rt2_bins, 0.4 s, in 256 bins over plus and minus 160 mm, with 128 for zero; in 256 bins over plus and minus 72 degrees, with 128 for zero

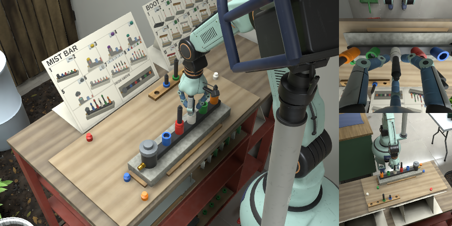R 373 -41 148, -3 1 -100, 49 87 0, 29, tips 0 -23 147, 20 11 146, -19 11 146. Base. Camera -176 682 1082, 46 -51 -73, -74 -67 0

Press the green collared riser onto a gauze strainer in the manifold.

0 130 126 177 128 128 128 198 128 128 128 128 128 128 127 128 128 128 128 128
